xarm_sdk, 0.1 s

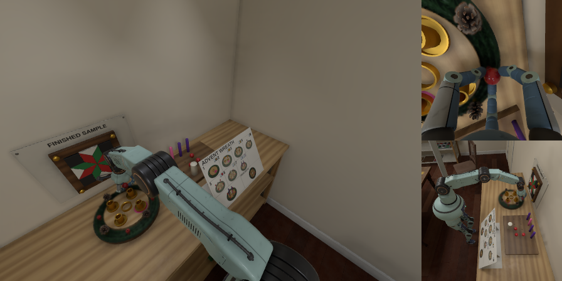R 744 86 69, 25 6 -97, 66 -75 12, 27, tips 0 -20 146, 19 11 146, -18 12 146. Base. Camera 30 148 782, 56 -57 -60, -71 -70 0
arm.set_servo_cartesian([744.2, 86.3, 69.2, 172.7, -12.7, 42.9])
arm.set_gripper_position(159)
arm.move_thumb(0.0, -19.9, 146.1)
arm.move_index(19.4, 10.9, 146.0)
arm.move_middle(-18.3, 11.5, 145.8)
base.move(0.0, 0.0, 0.0)

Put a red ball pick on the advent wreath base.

arm.set_servo_cartesian([743.5, 85.6, 74.2, 172.7, -12.6, 42.9])
arm.set_gripper_position(79)
arm.move_thumb(0.0, -20.9, 146.1)
arm.move_index(20.4, 10.9, 146.0)
arm.move_middle(-19.3, 11.5, 145.8)
base.move(0.0, -0.1, 0.0)
